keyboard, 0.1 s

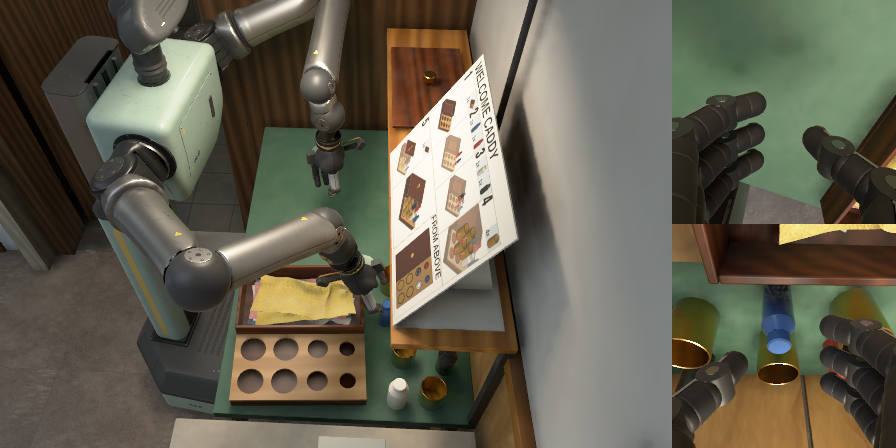R 90 1143 697, 39 92 6, -12 -2 99, 50, tips 0 -35 145, 23 33 146, 0 33 147, -23 33 146. L -20 1093 990, 0 100 0, 31 0 -95, 26, tips 0 22 145, 23 -21 147, 0 -21 147, -23 -21 146. Base. Camera 2065, 0 78 62, 100 0 0

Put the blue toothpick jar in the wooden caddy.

R> d2 f3 s2
